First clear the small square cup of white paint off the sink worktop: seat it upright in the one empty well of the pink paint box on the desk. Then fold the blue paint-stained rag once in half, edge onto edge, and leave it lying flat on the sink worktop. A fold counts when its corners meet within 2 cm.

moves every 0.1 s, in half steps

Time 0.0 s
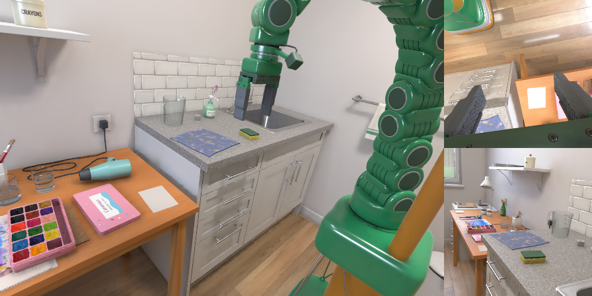C523 R524538393500600500428500431094e590456403

hold
R497506518499492498500
R492512546495482495500
R489516565494474492500
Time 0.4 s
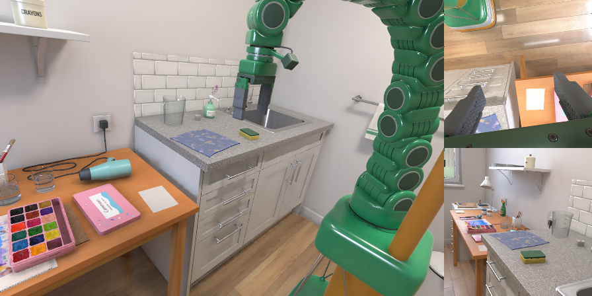C523 R523540399503600498435500424094e588456407

R489520576494470492496
R485522589492464490500
R484524603493460486497
R486526612493456486500
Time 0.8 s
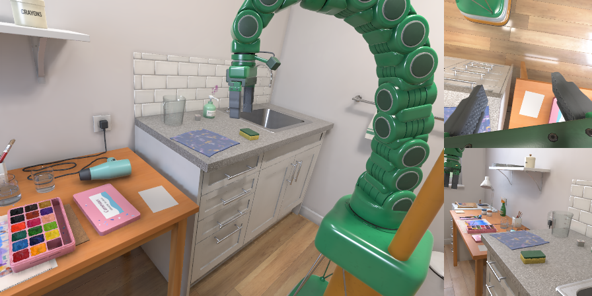C523 R520545420513599494459500409088e579460424

R484526611495456486500
R483528613498456485500
R483526613498456483497
R483526615500456484500
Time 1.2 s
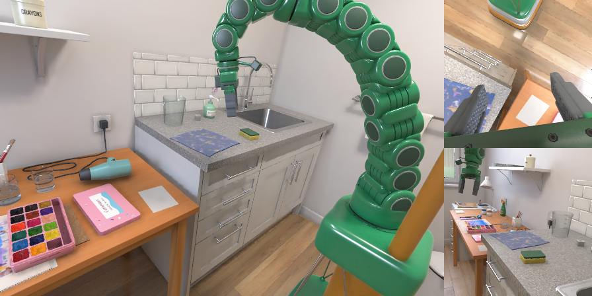C523 R516551445527596497491499400085e565468437

R483526615502454484500
R483528615505454483500
R483526615505456483497
R480526619506456485500
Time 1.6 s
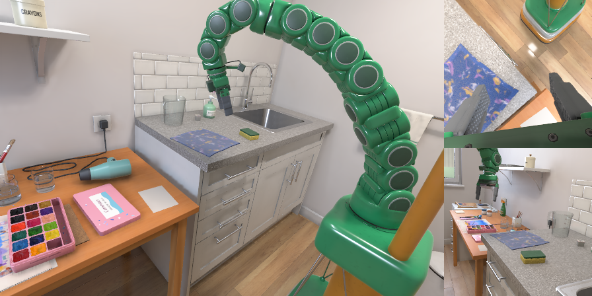C523 R512557471537592509525499403082e551479444

R480524619508454486500
R480526619510454484500
R480526617510454486497
R478526618512454487500
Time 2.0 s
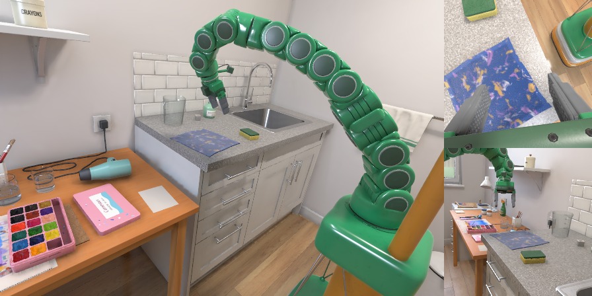C523 R508563497541587527556499417079e541489450

R475524620514454487500
R475522620513454489500
R475522620515454491497
R471524619517454492500
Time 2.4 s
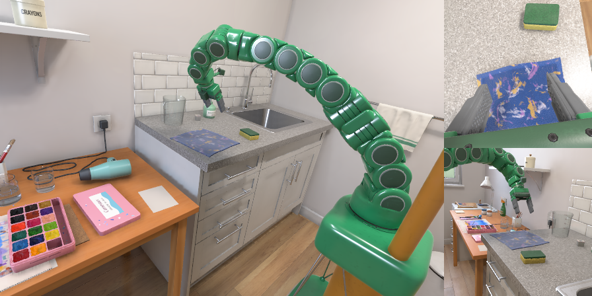C523 R502569523536580548580500440076e536498458

R471524621517454492500
R471524621516452494500
R470522616518452494497
R470522616519454497500
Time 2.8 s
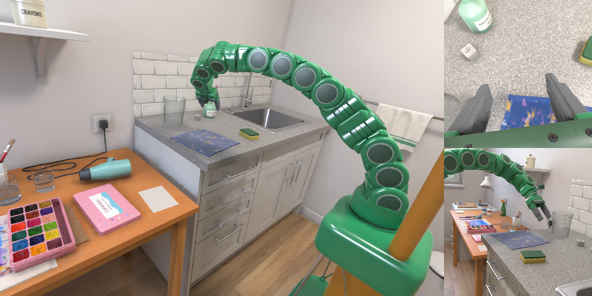C523 R496575549522572566595499470073e536506468

R469520618519454499500
R468522616516452500500
R467522613518452501497
R469518604518456503500
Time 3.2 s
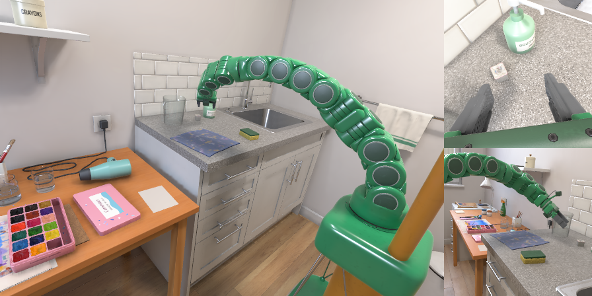C523 R490580575499563578600499503070e541513482

R473514582514462504500
R476514570511468505500
R478512560511472505500
R483508543507480504500
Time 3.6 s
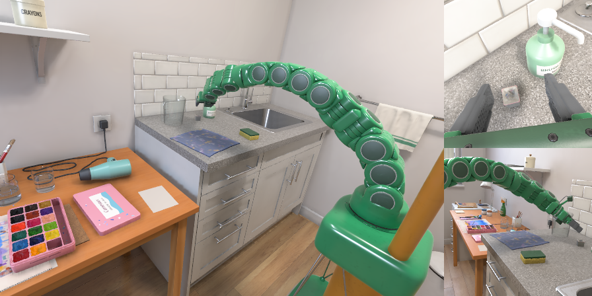C523 R485584590481557580597499524070e546519494

R492502516503490503500
R494498500
hold
R500500500500500500492
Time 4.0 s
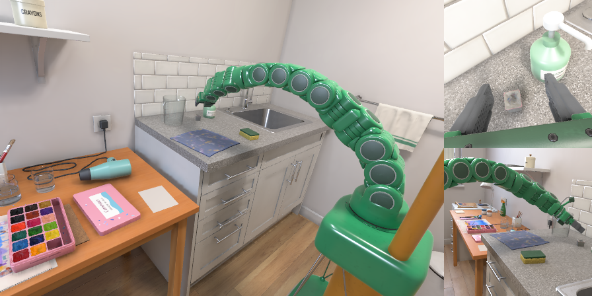C523 R484584591478556580596500527068e547520496

R496508501500498500500
R486522505498496499490
R480536507496496499500
R475544510496494501500
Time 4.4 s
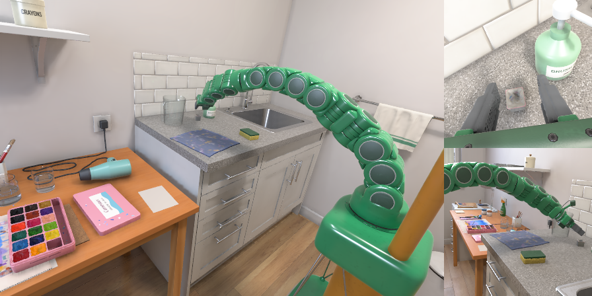C523 R481590592476558578596500529052e545523498

R477546510498494501500
R482550512498496499500
R489542510
R496532509500498500497
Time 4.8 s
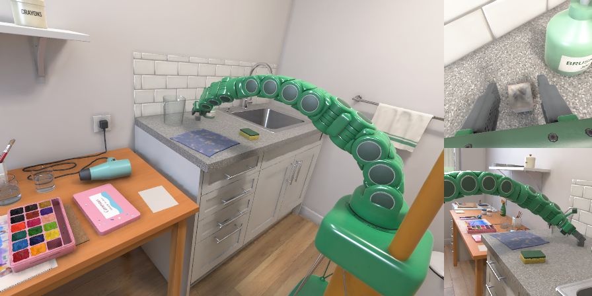C523 R478599595475559577595500531052e542532501

R498518506
R499508502
hold
hold
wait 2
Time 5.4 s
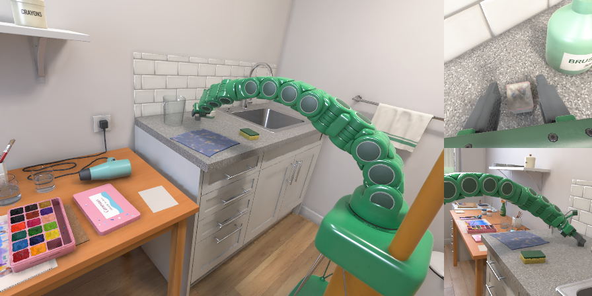C523 R478601595474559577595500532049e542534502

R500500500500500500479
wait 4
R500500500500500500496
hold
hold
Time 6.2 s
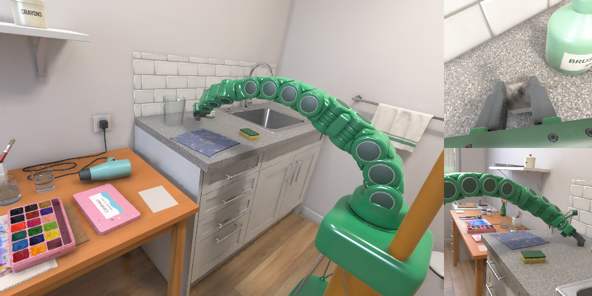C523 R478601595474559577595500532031e542534502

R503482497500502500500
R511464490500506500500
R531458475500514500500
R552462458500524500500
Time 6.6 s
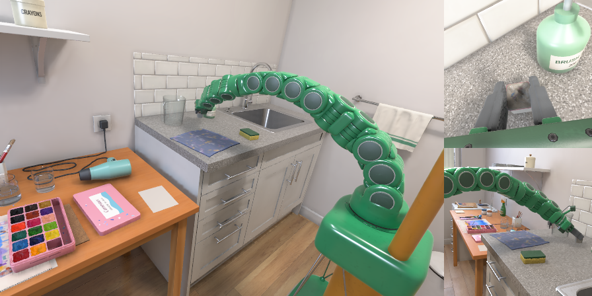C523 R482595591479558579597500525031e543529499

R568474445498530499500
R576492439498536499500
R573506440501536498500
R568520445499532498500
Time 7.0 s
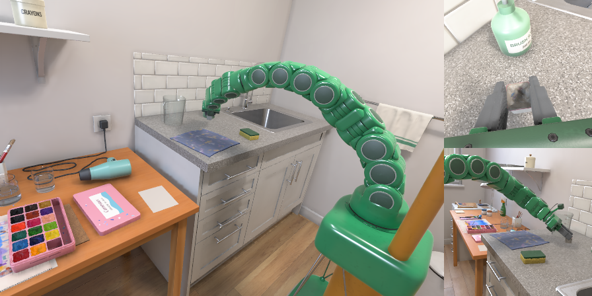C523 R498594579498558581600500502031e544520487

R545530462498522499500e493498480
R523528481500512500500e491508496
R510520492500506500500e493508502
Re497502503
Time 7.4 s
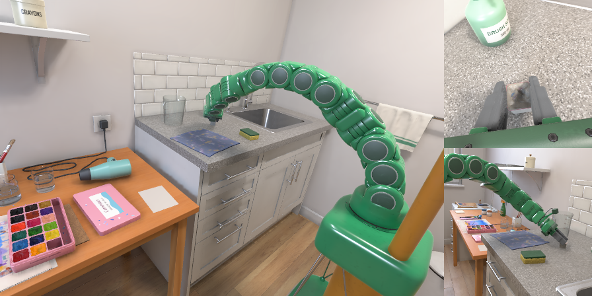C523 R503599575505559581600501494031e543521484

hold
hold
R500500500
R500504500
R500506500
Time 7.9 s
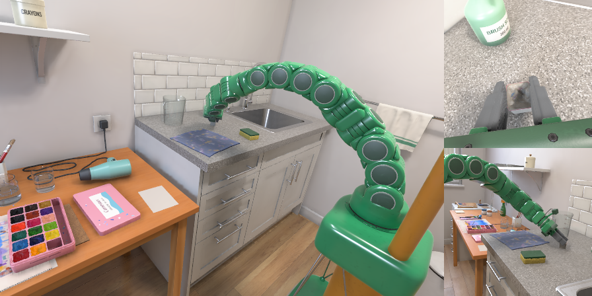C523 R503600575505559581600501493031e543521484

R500506500
R501506498
R501506498
R500504500
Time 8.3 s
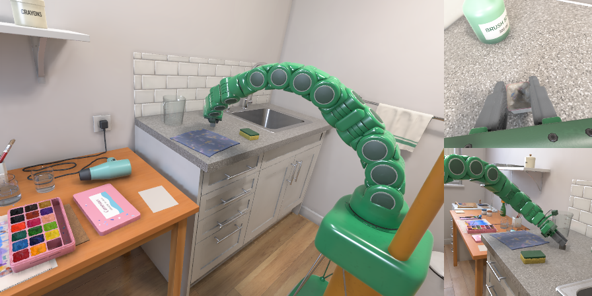C523 R503601575505559581600501493031e542522484

R500504500
R500504500
R500504500
R500500500
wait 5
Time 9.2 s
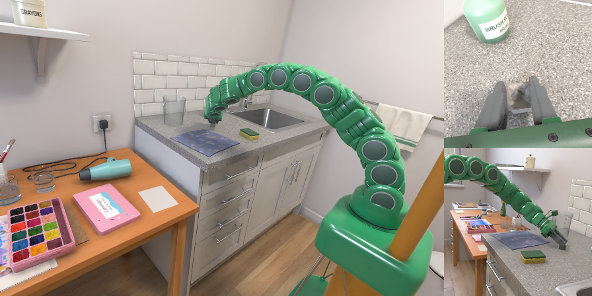C523 R503601575505559581600501493031e542522484

R500500500500500500525
R500498500
hold
hold
